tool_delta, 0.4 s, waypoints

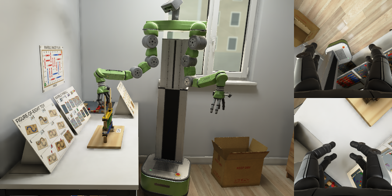R -324 450 1700, 21 96 -18, -66 0 -75, 36, tips 18 -26 147, 18 26 146, -18 26 147, -18 -26 147. L 555 430 1583, 0 100 0, -63 0 -78, 126, tips 18 74 147, 18 -74 147, -18 -74 147, -18 74 147. Base. Camera 1350, 1 22 98, 100 -4 0

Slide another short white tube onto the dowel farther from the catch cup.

R418450517510504467501t500500499i500501500m500500500r500500500 L500500500 B499500500
